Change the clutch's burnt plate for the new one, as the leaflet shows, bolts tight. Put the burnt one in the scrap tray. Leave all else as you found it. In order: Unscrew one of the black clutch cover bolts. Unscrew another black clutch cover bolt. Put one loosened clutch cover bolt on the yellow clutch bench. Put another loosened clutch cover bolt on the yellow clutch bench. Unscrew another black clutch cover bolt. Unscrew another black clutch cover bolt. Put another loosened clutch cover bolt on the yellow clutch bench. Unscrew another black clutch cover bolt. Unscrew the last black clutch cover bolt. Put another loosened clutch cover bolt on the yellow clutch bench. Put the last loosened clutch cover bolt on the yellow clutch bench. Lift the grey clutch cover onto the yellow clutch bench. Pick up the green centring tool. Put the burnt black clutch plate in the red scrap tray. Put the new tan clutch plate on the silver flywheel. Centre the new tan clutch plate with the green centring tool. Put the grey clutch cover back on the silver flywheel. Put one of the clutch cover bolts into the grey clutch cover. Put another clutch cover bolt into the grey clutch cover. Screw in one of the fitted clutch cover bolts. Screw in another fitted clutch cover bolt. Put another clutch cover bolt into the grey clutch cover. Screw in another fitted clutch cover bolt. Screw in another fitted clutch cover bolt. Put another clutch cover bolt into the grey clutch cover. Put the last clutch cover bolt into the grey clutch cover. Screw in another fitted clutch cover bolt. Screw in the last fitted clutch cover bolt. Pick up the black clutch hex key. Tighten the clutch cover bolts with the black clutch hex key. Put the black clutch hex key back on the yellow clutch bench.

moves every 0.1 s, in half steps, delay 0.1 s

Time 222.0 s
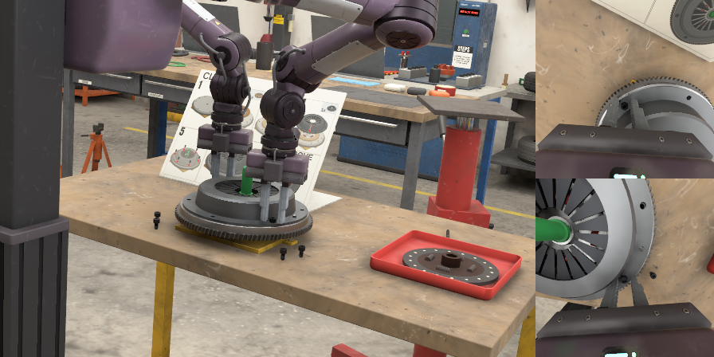C514 R512609604500600500598500478022e553506552 L485609657500600500598500478020e426495666

R502498499500410500500 L493498497500410500500
R502498499500394500500 L492498499500394500500
R504498502500388500500 L492498499500388500500e486532505
R502500503500392500500e500482514 L493498497500392500500
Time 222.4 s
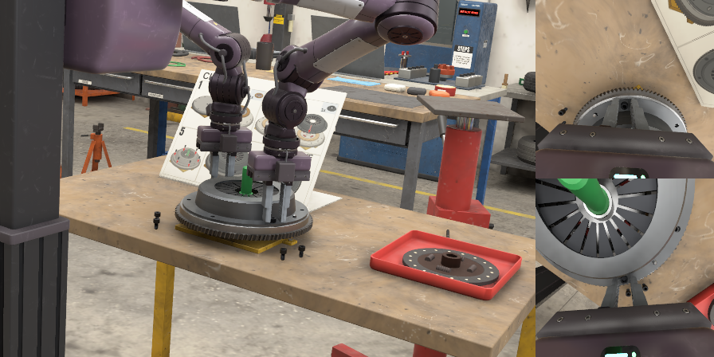C514 R513609604500600500591500541020e553504553 L484609657500600500591500541020e422501668

R502498503500402500480 L497498495500402500479
R500498503500426500500 L495500496500424500500
R497500500499454498500 L496500498500454500500
R497498500499492498500 L497498500500494500500
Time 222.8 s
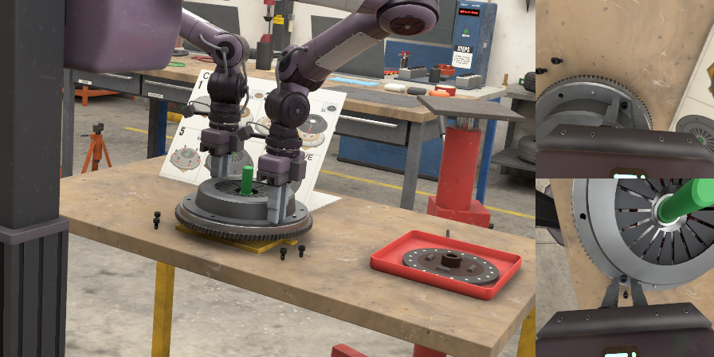C514 R514609604500600500538500593012e553500556 L484609657500600500537500593013e418508669

R497500500500528500500 L500498500500530500500
R496500498500564500500 L501498502500564500500
R495500496500592500500 L501498502500590500500e515470497
R493500497502608499500e501514492 L501498502500606500500
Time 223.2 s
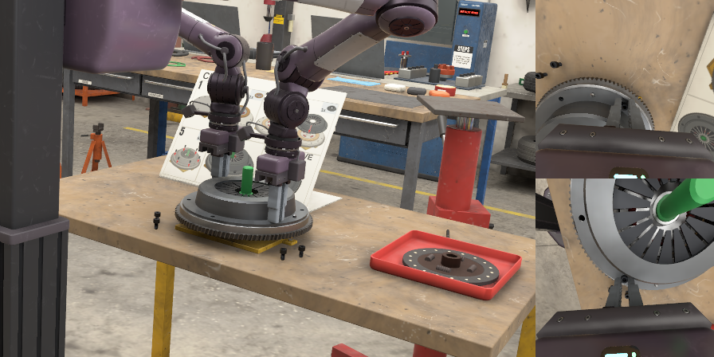C514 R513609604500600500564500577011e553502554 L484609657500600500564500577012e420504668

R493500497502614499500 L503498500500612500500
R492500499502610499500 L503498500500608500500
R493498500500600500510 L503498500499600498510
R493498500501578502500e500504500 L500498500499576498508e518474487
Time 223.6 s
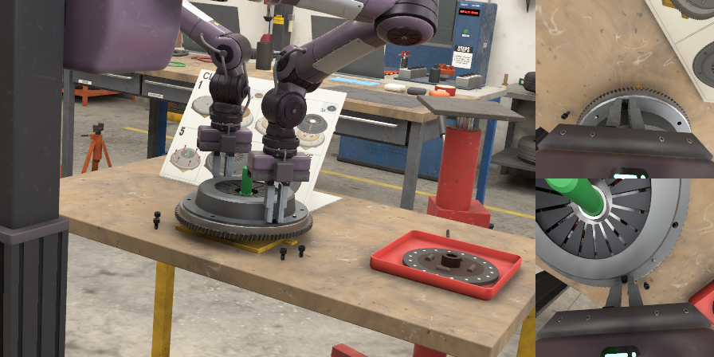C514 R512609604500600500600500506011e553506552 L485609657499600500600501504012e425497667

R496500501502548499500 L500498500502546499500
R497498500500510500500 L498498501502508499500
R499498498500474500500 L497498500500472500500
R502500499500438500500 L494498499500436500500
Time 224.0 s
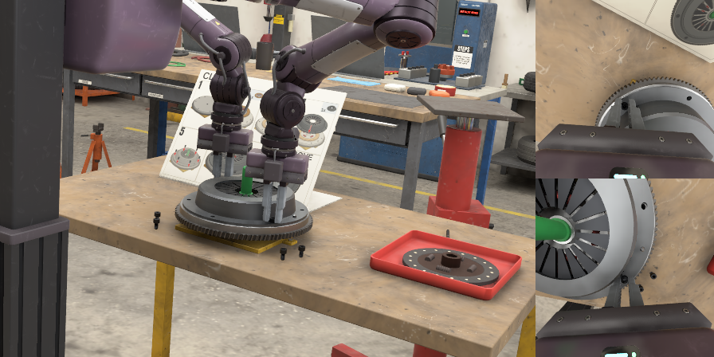C514 R512609604500600500598500479019e553506552 L485609657500600500598500479018e426495666

R502500499500410500500 L492498499502410499500
R501498502500394500500 L492498499502396499500
R502498503500388500500 L492500499500388500500e483536504
R502498503502392499500 L493500497500390500500
